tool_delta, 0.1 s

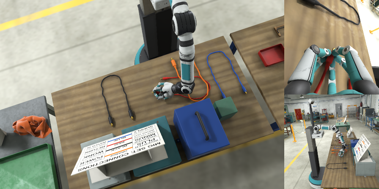R -52 1463 519, -76 64 11, 34 24 91, 14, tips 0 -16 142, 14 -5 142, 8 10 142, -8 15 143, -16 -8 143. Base. Camera 1490, -9 94 33, 99 10 0

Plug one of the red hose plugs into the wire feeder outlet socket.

R510497492500500500486t500502499i495502498m497497498r502493497l507505496 B500500500
